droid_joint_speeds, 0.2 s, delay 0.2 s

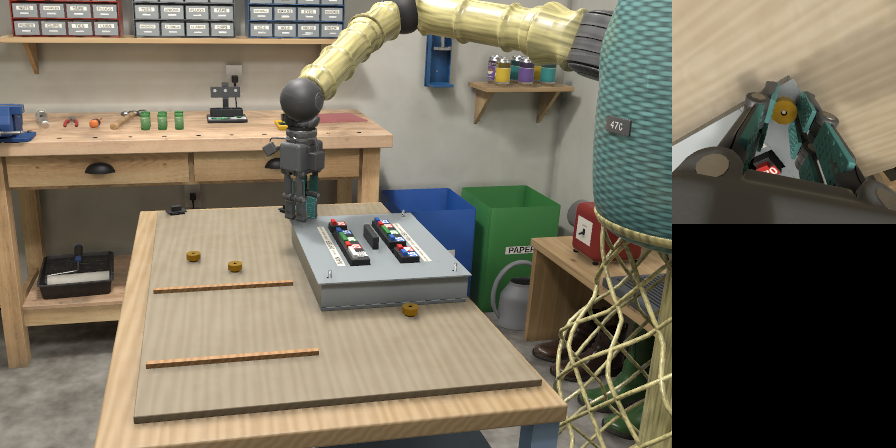R joints 108 64 54 112 -90 -69 99, 662 -381 89, 0 1 -100, -81 -59 -1, 24. Torso joints 745. Base. Camera 1054 1020 528, -30 -90 -31, -95 31 2

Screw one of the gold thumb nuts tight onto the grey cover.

[0.01, -0.01, -0.01, 0.00, 0.01, 0.00, 0.49, 0.83, 0.000, 0.000, 0.000, 0.00]
